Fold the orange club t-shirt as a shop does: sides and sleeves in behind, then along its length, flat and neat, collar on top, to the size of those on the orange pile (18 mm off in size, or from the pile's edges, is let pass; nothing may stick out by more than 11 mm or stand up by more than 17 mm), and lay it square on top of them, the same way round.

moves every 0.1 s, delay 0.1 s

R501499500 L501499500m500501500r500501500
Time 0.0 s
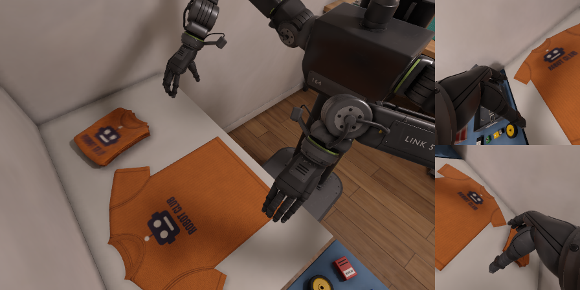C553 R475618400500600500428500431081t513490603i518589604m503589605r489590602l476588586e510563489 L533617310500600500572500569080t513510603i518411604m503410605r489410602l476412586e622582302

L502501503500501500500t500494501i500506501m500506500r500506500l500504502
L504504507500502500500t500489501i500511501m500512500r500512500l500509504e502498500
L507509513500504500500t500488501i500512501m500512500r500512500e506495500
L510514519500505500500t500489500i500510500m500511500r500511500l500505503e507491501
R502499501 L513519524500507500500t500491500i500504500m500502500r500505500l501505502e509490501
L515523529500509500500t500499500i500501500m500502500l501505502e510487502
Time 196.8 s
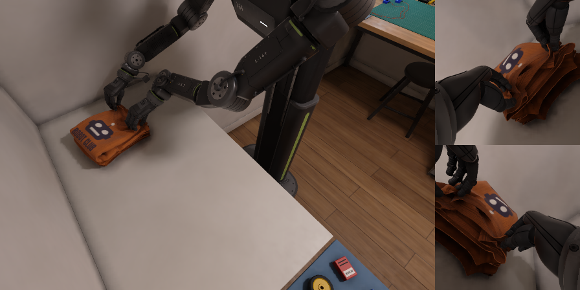C553 R399668430479594473442466426000t509532606i514544606m501542607r490538602l477540592e476612502 L425668408474595485582530549022t513474604i518440605m504437605r490443602l477441592e509606378

Lr500501500l500501500
Li500499500
L501499499501500499500
L501498498t500504501m499502501r500498500l500498500
L501497496502500497500t500506501i500501500m499503501r500497500l500496500
L500497494503500495500m500503500r500497500
L499497493503500494500r500498500
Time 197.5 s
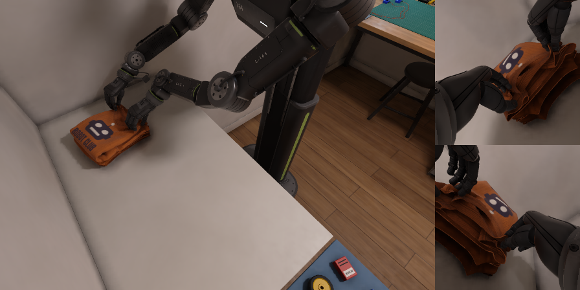C553 R399668430479594473442466426000t509532606i514544606m501542607r490538602l477540592e476612502 L425667407476596486582528550026t513479605i518441605m503439606r490441602l477439592e508606377

L499498494504500494500m500502500
L499499495504500494500i500499500m500501500
L499502495504500494500
L499504496504500494500
L499505497i500498501
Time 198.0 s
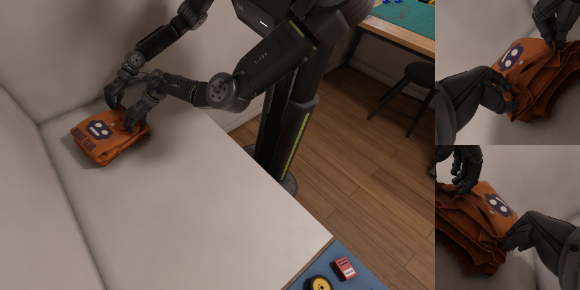C553 R399668430479594473442466426000t509532606i514544606m501542607r490538602l477540592e476612502 L424668405485598491584518551027t513481605i518441605m503440605r489440602l477438592e508605375

L500504498
hold
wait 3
Lt500494500i500506500m500505500r500505500l500505500
hold
Lt500494500i500507500m500505500r500505500l500505500
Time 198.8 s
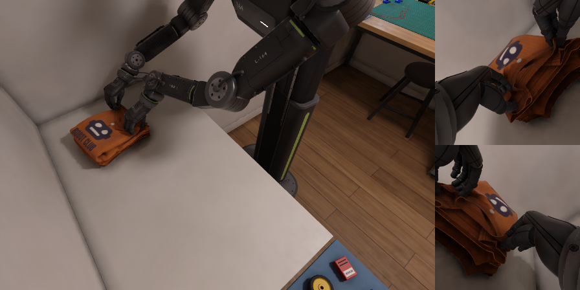C553 R399668430479594473442466426000t509532606i514544606m501542607r490538602l477540592e476612502 L424669405487599493585515551026t513480605i518442606m503441605r489441602l476439592e507604376

Lt500494500i500507500m500506500r500505500l500505500
Lt500494500i500507500m500506500r500505500l500505500
Lt500493499i500508499m500506499r500505500l501506500
Lt500492499i499508499m500507499r500506500l501506500
Lt500492499i499507499m500507499r500506500l500505500
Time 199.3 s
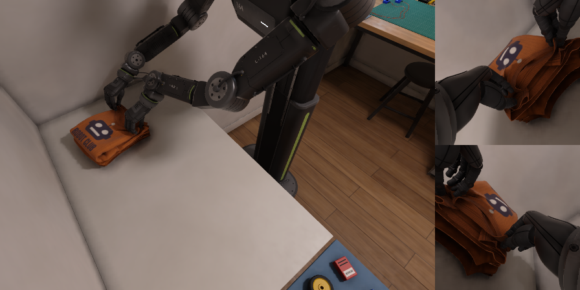C553 R399668430479594473442466426000t509532606i514544606m501542607r490538602l477540592e476612502 L424669405487599493585515551011t513473605i518452606m503448606r489449602l477448592e507604376

Li500507499r500506500l500505500
Lt500495499i500507498m500506499r500506500l500505500
Lt500498499i500507498m500506499r500506500l500505500
Lm500506500r500505499l500506500
Lm500506500
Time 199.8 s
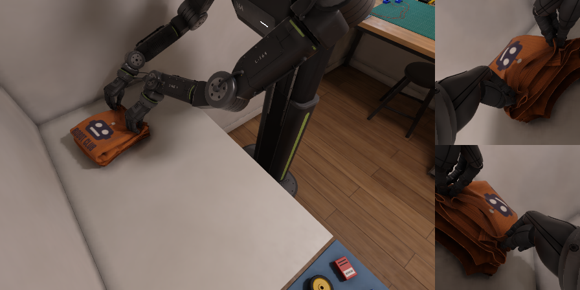C553 R399668430479594473442466426000t509532606i514544606m501542607r490538602l477540592e476612502 L424669405487599493585515551002t513471606i518459605m503454606r489458603l477456592e507604376

Lt500495499m501502499
Lt501487497i499505498m501503498r500501500
Lt502481494i498508497m501505497
Lt502477491i498510495m500506496
Lm500507497
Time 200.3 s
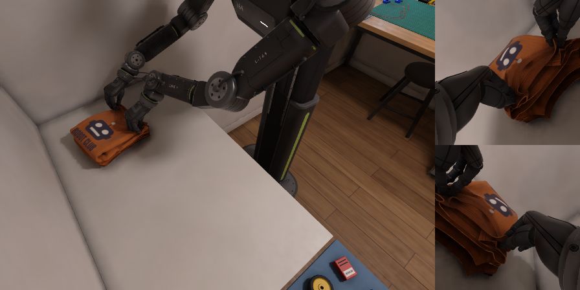C553 R399668430479594473442466426000t509532606i514544606m501542607r490538602l477540592e476612502 L424669405487599493585515551000t512470605i518461605m503455606r489462602l477460592e507604376

Li499511495
hold
Lt503483493
hold
R502499500 L502500500
R502498500 L503499500
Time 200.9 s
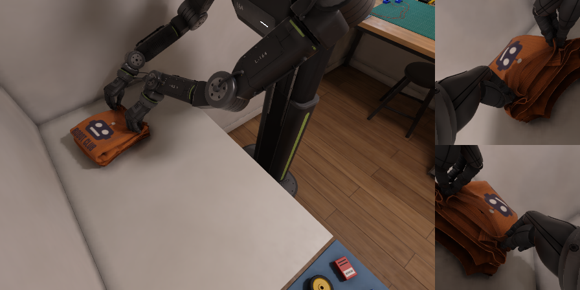C553 R399668430479594473442466426000t509532606i514544606m501542607r490538602l477540592e476612502 L424669405487599493585515551000t510465604i517465603m502455606r489462602l477460592e507604376

R503496501499500501500 L504497501499500502500
R504495502 L505495501498500503500
R505494503498500501500 L506494502497500504500
R506494503 L506493503497500505500e501500497
R505494502499500501500 L505493503
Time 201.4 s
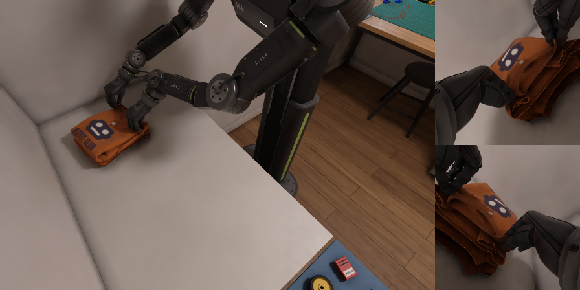C553 R400667430478593472442464427000t509532606i514544606m501542607r490538602l477540592e477611504 L425667405484598491584518551000t510465604i517465603m502455607r489462602l477460592e508605375

R504495501 L504495501498500503500
L503497500
hold
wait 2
R503498501499500501500 L503498501500500501500
R504498502 L504498502
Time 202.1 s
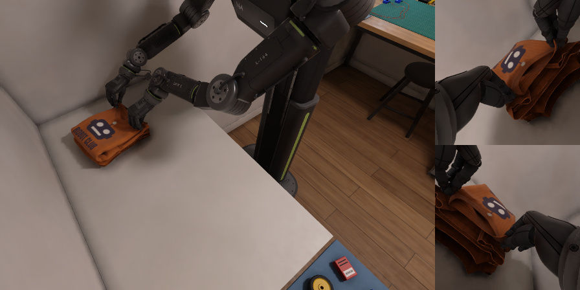C553 R401666431477593471442463427000t509532606i514544606m501542607r490538602l477540592e478611505 L425666406481598489584522550000t509464604i517465603m502454607r489462602l477460592e508605374

R505498503498500502500 L506497503499500502500
R506498503 L506497503
R506498503498500502500 L506497504499500502500
R506498503 L506498504499500502500
hold
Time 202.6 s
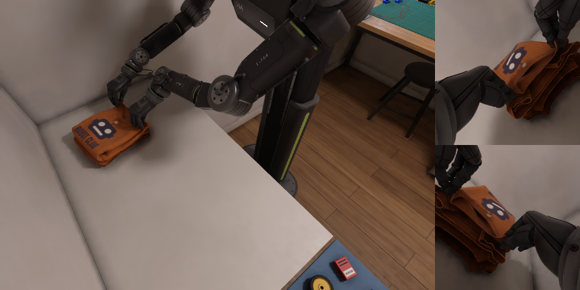C553 R402665432475592469443461428000t509532606i514544606m501542607r490538602l477540592e479610507 L427665407479597488583524550000t509464603i517465603m502454607r489462602l477460592e509606374

hold
L502499500
hold
hold
L500500499
R500498500 L499501499
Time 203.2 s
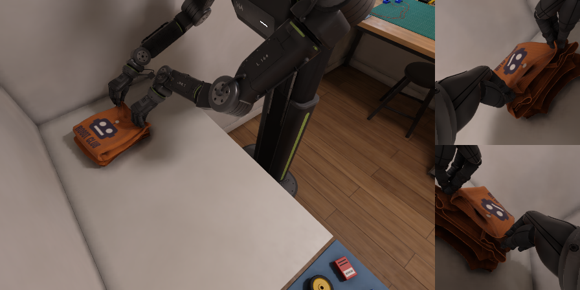C553 R403665433475592469443460428000t509532606i514544606m501542607r490538602l477540592e480610508 L428665408478597487583525550000t509464603i517465603m502454607r489462602l477460592e509606374

R500497500 L497502499
L497502499
hold
hold
hold
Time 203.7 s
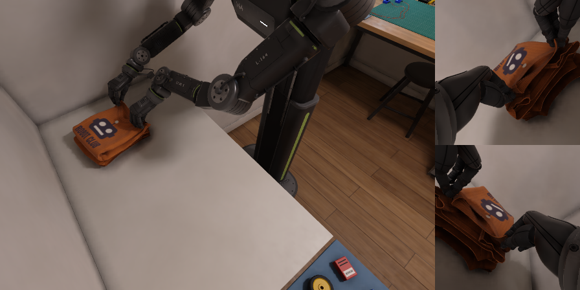C553 R402665433475592469443460428000t509532606i514544606m501542607r490538602l477540592e480610508 L426666407478597487583525550000t509464603i517465603m502454607r489462602l477460592e509606375

hold
L501499500500500501500t505487494i499504498m502506496r500498501l500498500
L502498501499501501500t504498498i501492502m501498498r499490501l498492501
L503496502499502502500t503511501i501484503m501491499r499483501l499484501
L505494503498502503500t503516502i501479502m500490499r500485500l500484500
L505492503498502504500t503516502i501481501m500489500r501491499
L505492503498502504500t501508501i500489500m500494500r501493499l501495499
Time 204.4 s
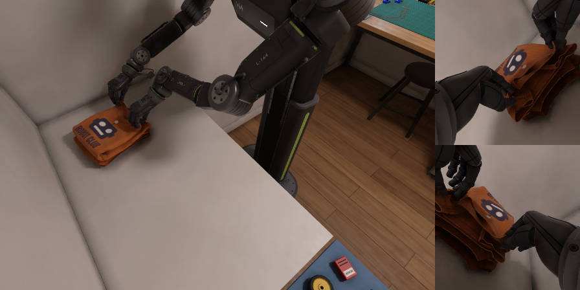C553 R402665433475592469443460428000t509532606i514544606m501542607r490538602l477540592e480610508 L427665408476596486583528548016t512475604i518448605m503445605r489446603l476445593e509606374

L504491503498503504500i500496500l501496499
L504490504498503504500r500497500
L504491503
L503493502499502502500l500499500
hold
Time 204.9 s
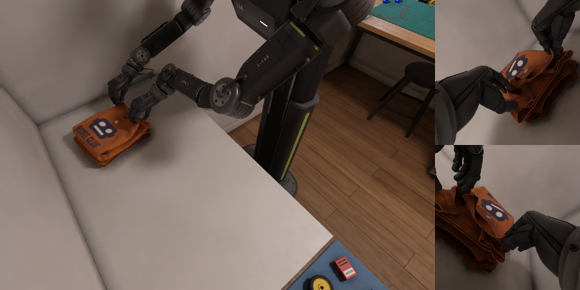C553 R402665433475592469443460428000t509532606i514544606m501542607r490538602l477540592e480610508 L428661409471594485583533545027t513480605i518441605m503441606r489441602l477440591e510607372

L502497501
hold
hold
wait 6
L500499498499499502500
L498500497499499503500
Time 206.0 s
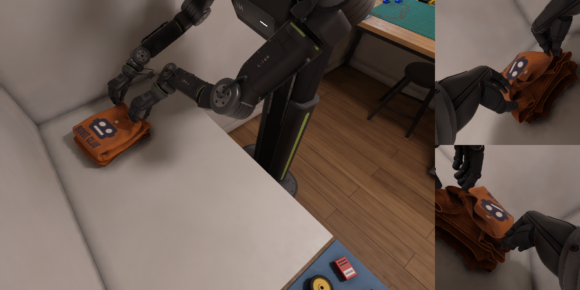C553 R402665433475592469443460428000t509532606i514544606m501542607r490538602l477540592e480610508 L428661410470594484583534544026t513480605i518441605m503441606r489441602l477439592e510607372

L494501495498499505500e501502507
L492503493496499506500e502503510
L491506492495498508500
L492508493495499508500
L494509495496499507500
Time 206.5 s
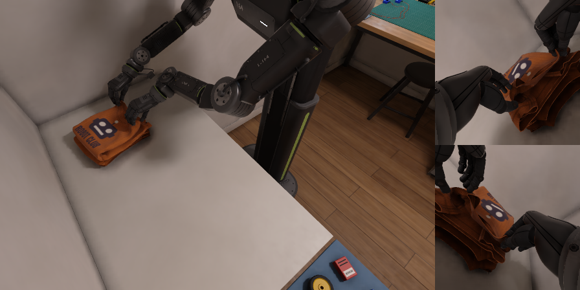C553 R402665433475592469443460428000t509532606i514544606m501542607r490538602l477540592e480610508 L425662407463591480580542544026t513480605i518441605m503441605r489441602l477439592e511608374

L497508497497500505500
L499506498
L500502499500500502500
hold
hold
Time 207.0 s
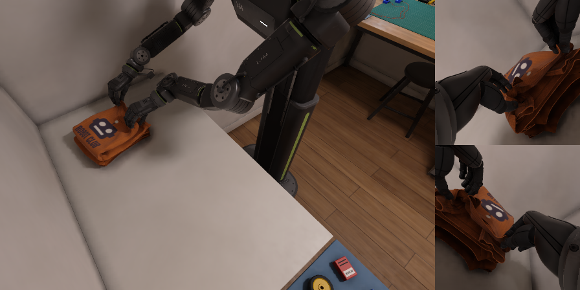C553 R402665433475592469443460428000t509532606i514544606m501542607r490538602l477540592e480610508 L423665406458588477577548543026t513480605i518441605m503441605r489441602l477439592e511608378

hold
Lt500495500i500503500m500503500r500503500l500503500
Lt500493500i500505500m500506500r500505500l500505500
Li500505500l500505500
Lt500494500i500505500m500506500r500505500l500505500
Lt500494500i500505500m500506500r500505500l500505500
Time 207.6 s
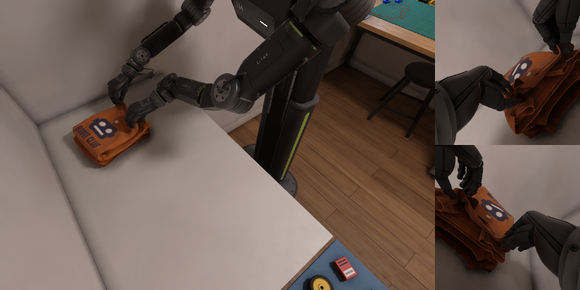C553 R402665433475592469443460428000t509532606i514544606m501542607r490538602l477540592e480610508 L423664406458588477577548543015t513474605i518446605m503446606r489445602l477444592e511608378

Lt500494500i500505500m500506500r500505500l500505500
Lt500494500i500506500m500506500r500505500l500505500
Lt500493500i500506500m500506500r500505500l500505500
Lt500493499i500506499m500506499r500505500l500505500
Lt500491499i499507499m500507499r500505500l500505500
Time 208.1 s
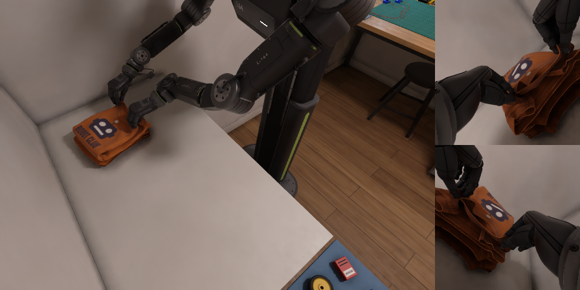C553 R402665433475592469443460428000t509532606i514544606m501542607r490538602l477540592e480610508 L423664406458588477577548543001t513468606i518453606m503454606r489453602l476452592e511608378

Lt500493499i499507499m500508499r500505500l501505500
Lt500495498i499508498r500505500l501505500
Lt500487497i500505499m501505498r500505500l500504500
Lt501480494i499507497m502506496l500503500
Lt502474492i499510497m502507496
